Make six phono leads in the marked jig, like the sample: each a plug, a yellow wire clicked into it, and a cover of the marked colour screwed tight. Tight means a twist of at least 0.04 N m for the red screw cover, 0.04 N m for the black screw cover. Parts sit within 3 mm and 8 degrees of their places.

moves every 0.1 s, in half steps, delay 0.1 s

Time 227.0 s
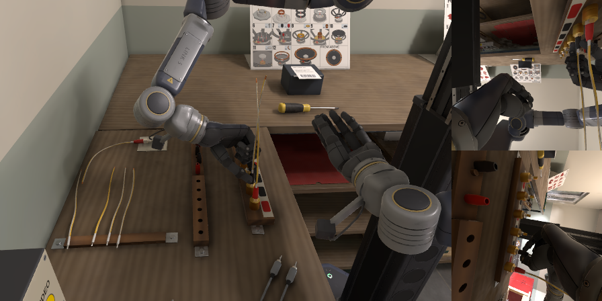C534 R518608387555562444571501570000t514535624i516556626m507543572r490540564l479539558e494530452 L547575384454454576461434436000t515459623i522449626m504450625r488449622l473447609e637569315

R515500506500604500500t503509497m500500497l501500498
R514500502500604500500m500500497r500500497l500500498
R514500500498602500500
R514500500498596500500m500500497r500501497l500500498
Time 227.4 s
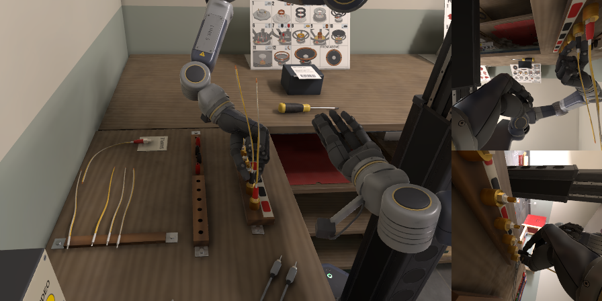C534 R519608387507562422600501509000t514535624i516557625m507543569r490540561l479540555e503528485 L547575384454454576461434436000t515459623i522449626m504450625r488449622l473447609e637570315

R512500497500592500500
R511500493500590500500m500500497r500501498l500501498
R509500493498588500500
R507500495500572500500
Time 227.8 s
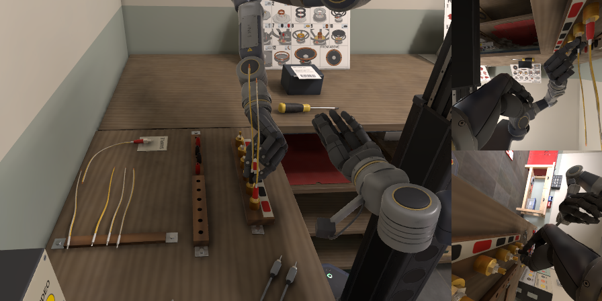C534 R520608387448561441575500434000t514535624i516557625m507544565r490541558l479540553e517539501 L547575384454454576461434436000t515459623i522449626m504450625r488449622l473447609e637570315

R504500500502538500500m500501498r499501499l500501499
hold
hold
Rt502508498r500502499
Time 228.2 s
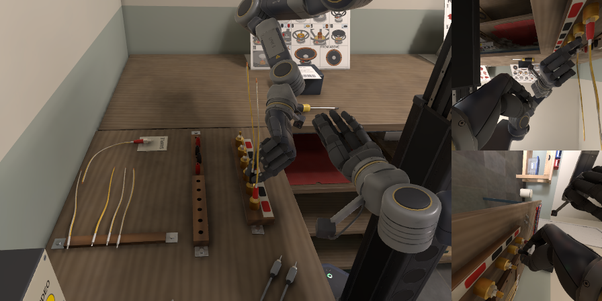C534 R520608387432562461550500413000t515535624i516557625m507545563r490542557l478541552e525554502 L547575384454454576461434436000t515459623i522449626m504450625r488449622l473447609e637570315

R500500502
Rt502507498
Rt501503499i501496499r500499500
R500498502t500499500i500501500
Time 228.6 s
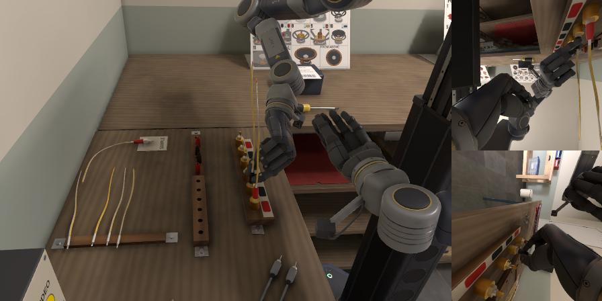C534 R520608387432562461550500413000t515536624i516557626m507545563r490543556l478541551e524554502 L547575384454454576461434436000t515459623i522449626m504450625r488449622l473447609e637570315

R507496507500492500500t500498500i500502500
R518492516500476500500t500497500i499502500
R518488528498456500500t500496500i499503500
R509486539498438500500i499505500m500500502r500498502l500499502
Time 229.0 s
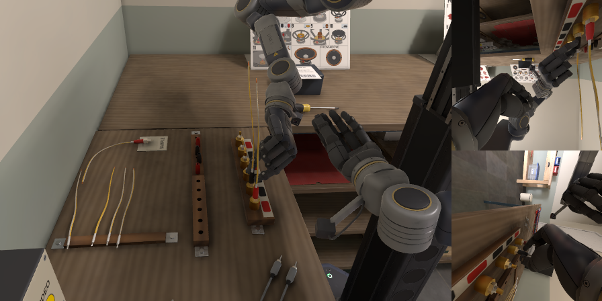C534 R521607388435562455557500418004t515534624i516560626m507545563r490542556l478541551e523549504 L547575384454454576461434436000t515459623i522449626m504450625r488449622l473447609e637570315

R495486543500428500500m500499507r500498506l501497503
R479484541502424500500t501498500m500500506r500499505l501498505
R465484539500422500500m500500503r500500503
R456484538500418500500m499498504r500500502l501499503
